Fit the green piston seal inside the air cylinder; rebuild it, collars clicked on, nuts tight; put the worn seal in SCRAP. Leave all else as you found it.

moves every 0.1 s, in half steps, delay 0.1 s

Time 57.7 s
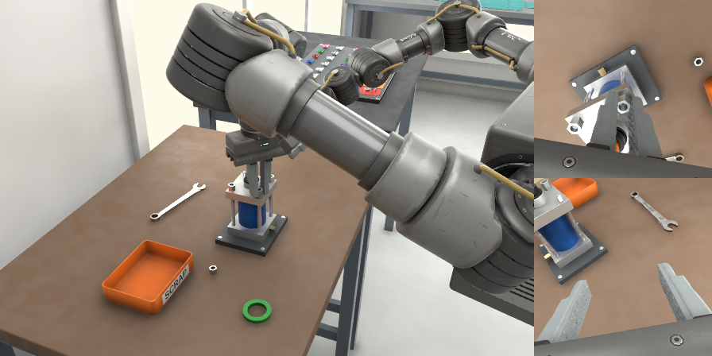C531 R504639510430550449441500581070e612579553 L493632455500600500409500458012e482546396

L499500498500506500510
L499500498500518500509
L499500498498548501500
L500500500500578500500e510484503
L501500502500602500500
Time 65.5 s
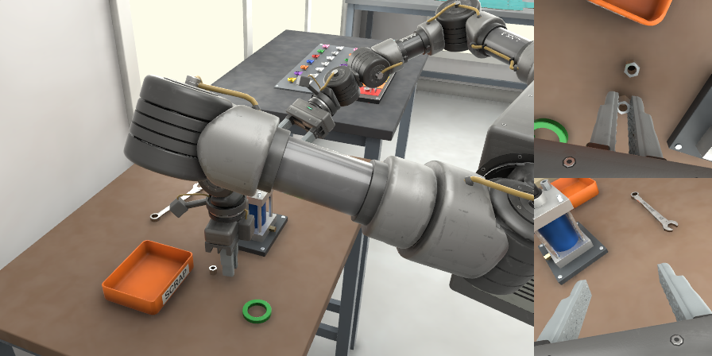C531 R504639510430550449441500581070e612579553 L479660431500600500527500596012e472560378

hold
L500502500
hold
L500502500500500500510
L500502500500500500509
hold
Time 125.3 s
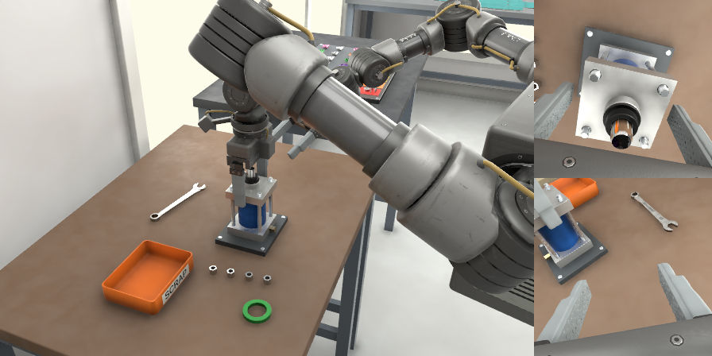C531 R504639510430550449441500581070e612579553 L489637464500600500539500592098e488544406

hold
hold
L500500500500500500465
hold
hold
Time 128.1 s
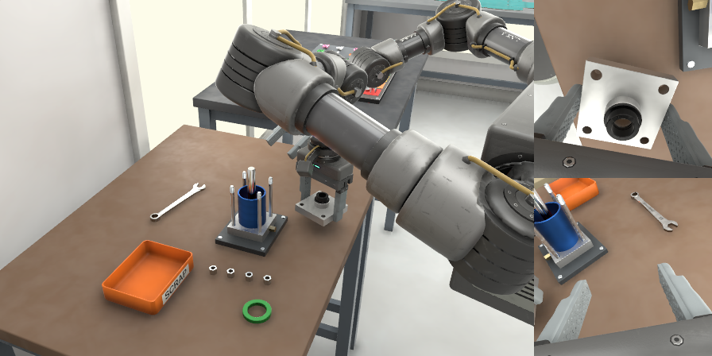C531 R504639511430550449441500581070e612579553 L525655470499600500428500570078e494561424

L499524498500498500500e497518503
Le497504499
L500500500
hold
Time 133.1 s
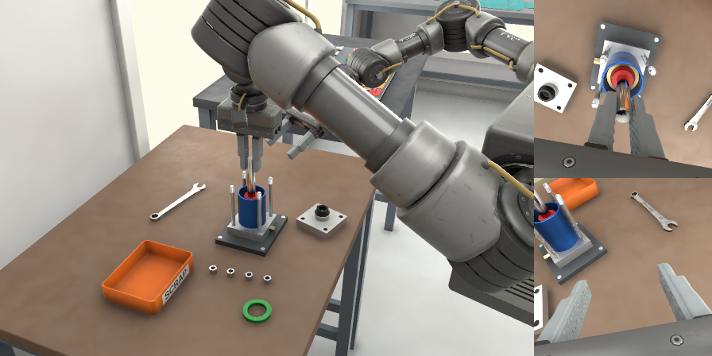C531 R504639510430550449441500581070e612579553 L489622464500600500408500540014e490538403

L502402499e542440492
L504408501e553434494
L525430504500506500500e550446498
L551458508500512500500e537466502
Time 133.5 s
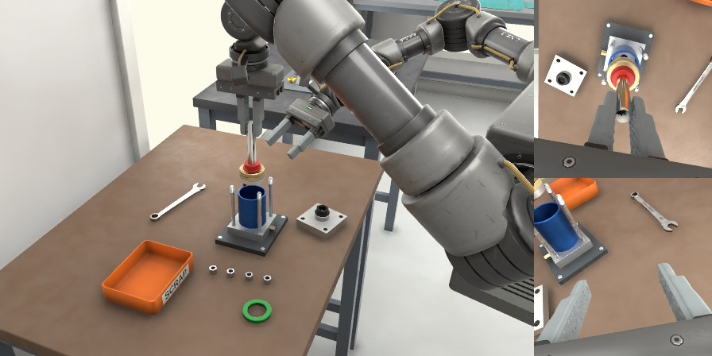C531 R504639510430550449441500581070e612579553 L490603464500600500408500540014e498527401

L585492513501516502500e522484509
L610520517500520500500e515496518
L620542518500522500500e511510532
L616556517499522498500e510520541
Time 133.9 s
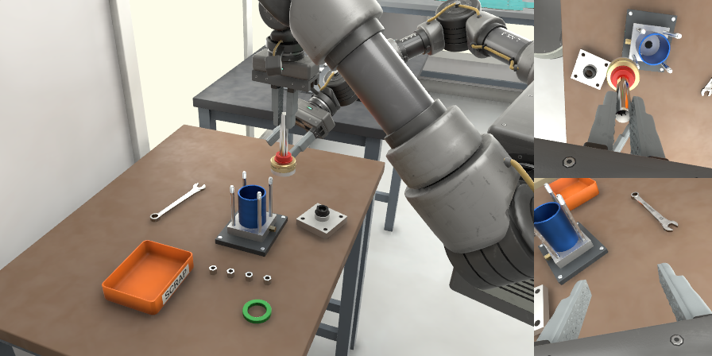C531 R504639510430550449441500581070e612579553 L508603467500600500414500551014e504522403

L593566512499522498500e503532546
L567572509499518498500e492542545
L535566505500510500500
L511552502500504500500
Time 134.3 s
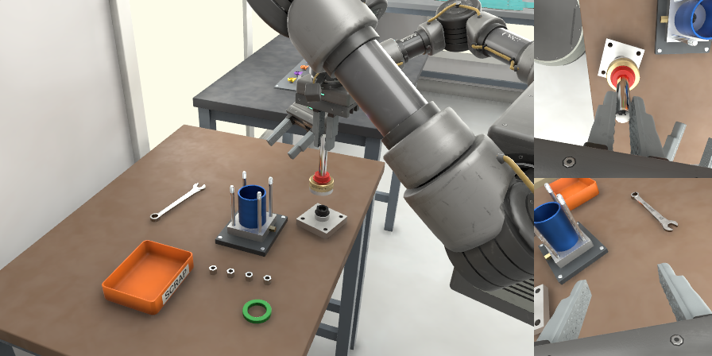C531 R504639510430550449441500581070e612579553 L526617470500600500422500562014e505528412

L500528500
L499508498
hold
hold
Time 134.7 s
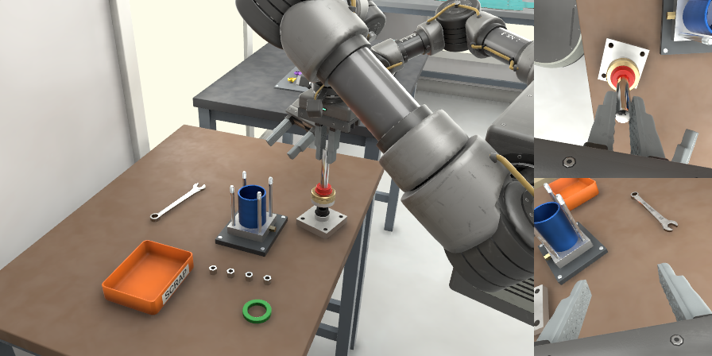C531 R504639510430550449441500581070e612579553 L526623470500600500422500563014e503533415

hold
R517500477498500501486 L500508500
R538502451 L500516500
R560502424 L502522499
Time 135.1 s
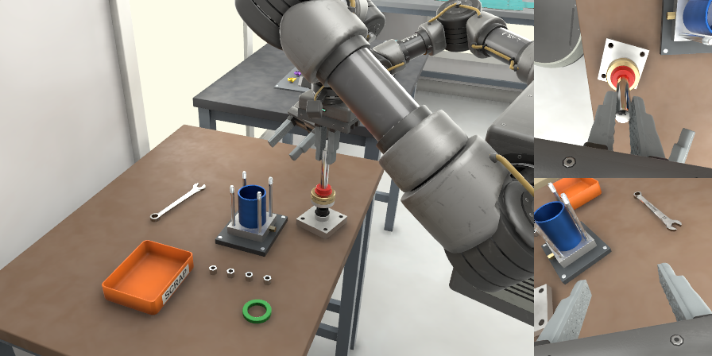C531 R506639508430550449441500581069e612579554 L526624470500600500422500563014e503533415

R574502409e530498509 L502518499
R580502400e523496507
R580502400e517502505 L499502498
R571502406e503504501
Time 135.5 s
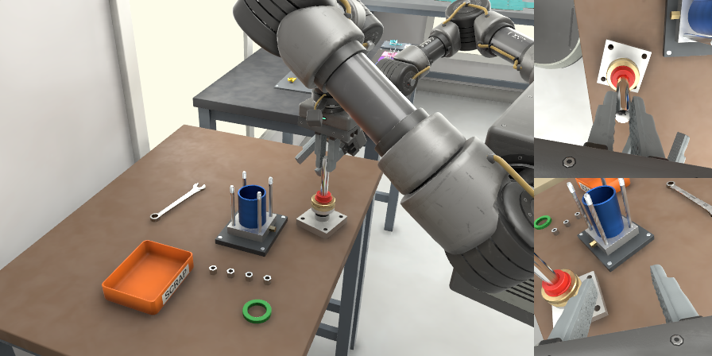C531 R521639489430550449441500581056e618579555 L526627470500600500422500563014e502536416

R557506413e486512496
R523508433
R494510451 L500498500
R474510467
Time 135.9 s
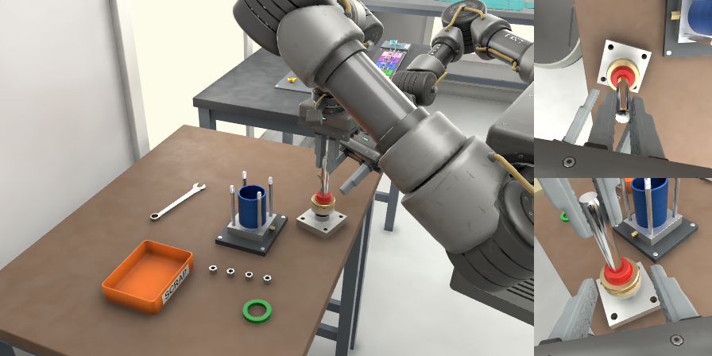C531 R530641474430550449441500581056e616581555 L526627470500600500422500563014e501536416

R467510473
R478508484
hold
hold
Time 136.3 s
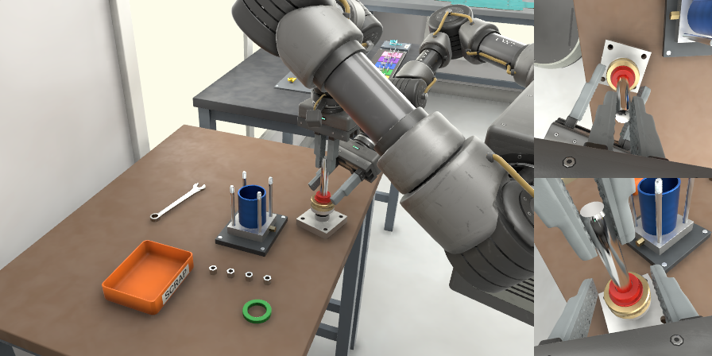C531 R525643469430550449441500581056e608583552 L526627470500600500422500563014e501536416

hold
hold
hold
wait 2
R501498502500500500460
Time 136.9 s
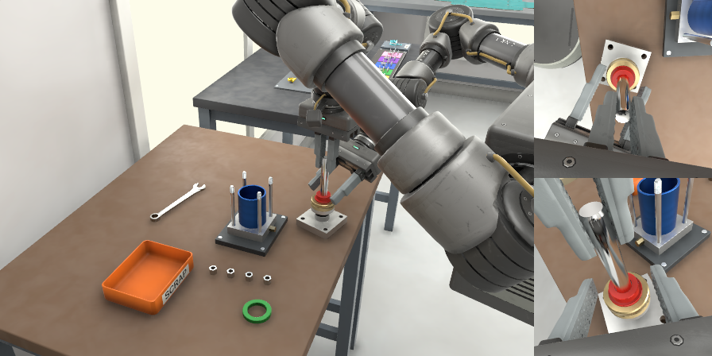C531 R525643469430550449441500581056e608583552 L526627470500600500422500563014e501536416

R500498500500500500460
R500500500502500499460
R502500499502500499461
R500500500
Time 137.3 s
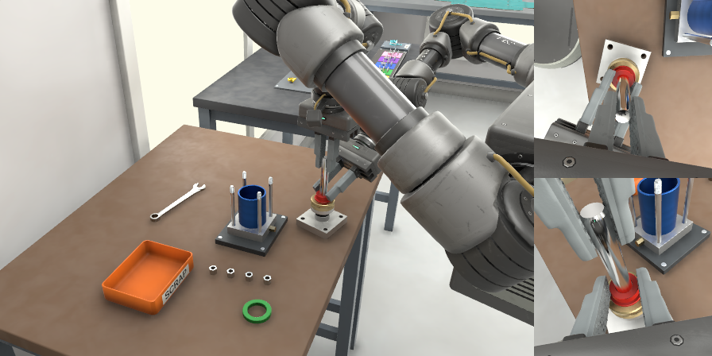C531 R525642469430550449441500581028e608583552 L526627470500600500422500563014e501536416

hold
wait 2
R500498500 L501506497
R502496499 L501512497
R502490499 L501516497
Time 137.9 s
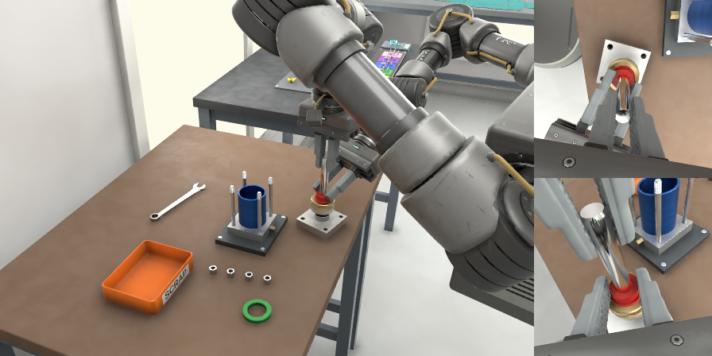C531 R525642469430550449441500581028e608583552 L526627470500600500422499563014e501536416

R500486500 L500520500
R500480500498500501500
R503480501
R500486500
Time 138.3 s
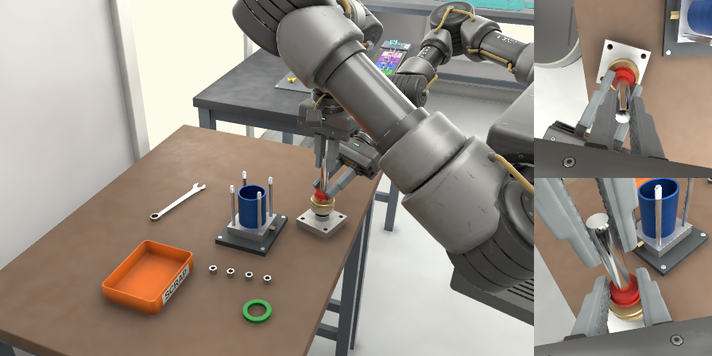C531 R525641469430550449441500581028e608581552 L526627470500600500422500563014e501536417

R500486500
R500490500
hold
hold
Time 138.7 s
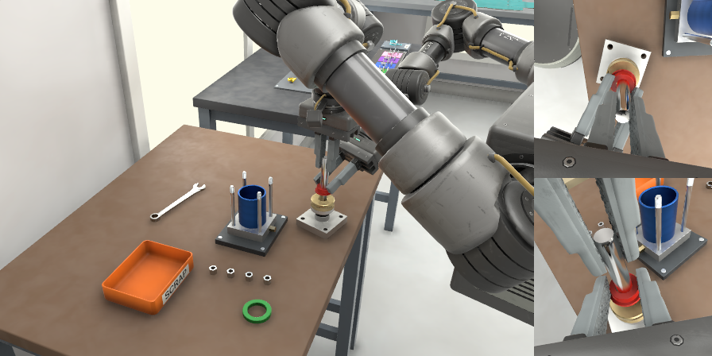C531 R525638469430550449441500581028e608579552 L526627470499600500422499563014e501536417

R500516500 L499520498499500498519
R500530500e496522499 L499516498
R500528500e496518499 L500514500
L501500502
